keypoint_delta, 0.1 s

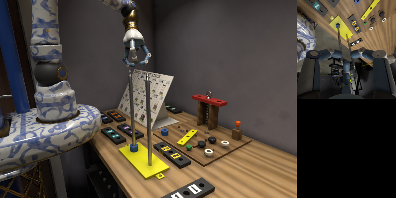R -49 83 786, 12 90 -42, 80 -34 -50, 24, tips 0 -20 132, 17 9 133, -17 10 133. Base. Camera 431, -1 28 96, 100 3 0

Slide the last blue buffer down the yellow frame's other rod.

R513511507482498494502506510t500499499i500500500m500500500 B500500500
